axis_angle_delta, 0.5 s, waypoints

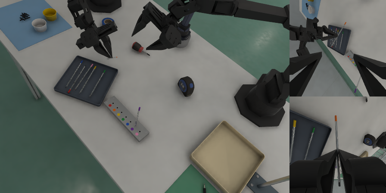R 392 -88 117, -14 57 -81, -72 50 48, 4. L 352 14 236, 40 -47 -79, -37 70 -61, 66. Camera 785 295 713, -48 -25 -84, -63 77 14

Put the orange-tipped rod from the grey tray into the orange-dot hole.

right position: -0.5 0.2 0.9; rotation: 0.12 0.68 -0.73 41.8; gripper: 0.0
left position: 0.0 0.0 0.0; rotation: 0.85 -0.03 -0.53 0.6
